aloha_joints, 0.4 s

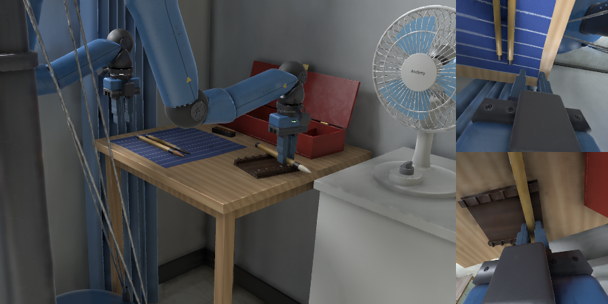R joints 6 12 93 0 -104 -83, 506 -262 788, 0 0 -100, 97 -23 0, 15. L joints -9 -22 136 0 -114 -82, 279 185 837, 0 0 -100, -100 2 0, 26. Torso joints 651. Base. Camera -483 -1065 1226, 66 68 -32, 73 -68 3
[-0.155, -0.388, 2.378, 0.000, -1.993, -1.439, 0.28, 0.109, 0.209, 1.617, 0.001, -1.824, -1.444, 0.16, 0.651, 0.000, 0.000, 0.000]

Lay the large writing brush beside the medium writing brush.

[-0.154, -0.389, 2.379, 0.000, -1.992, -1.439, 0.28, 0.095, 0.208, 1.700, 0.001, -1.905, -1.430, 0.12, 0.651, 0.000, 0.000, 0.000]
